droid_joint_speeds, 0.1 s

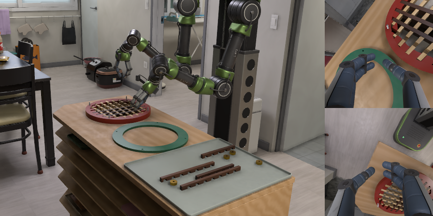R joints 25 -6 136 -21 -95 -153, 379 -402 973, 0 1 -100, -50 87 0, 17, tips 0 -17 145, 12 16 146, -12 16 146. L joints -12 10 108 33 -109 48, 571 47 942, 57 -20 -80, -73 -57 -38, 16, tips 0 17 145, 12 -16 147, -12 -17 147. Torso joints 640. Base. Camera 1501 1530 1527, -56 -76 -32, -81 58 3

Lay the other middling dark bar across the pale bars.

[0.00, 0.00, 0.00, 0.00, 0.00, 0.00, 0.86, 0.000, 0.000, 0.000, 0.000, 0.000, 0.000, 0.000, 0.000, 0.000, 0.32, -0.28, 0.29, -1.03, 0.06, -1.62, 0.87, 0.000, 0.000, 0.000, 0.000, 0.000, 0.000, 0.000, 0.000, 0.000, 0.000, 0.000, 0.000, 0.00]
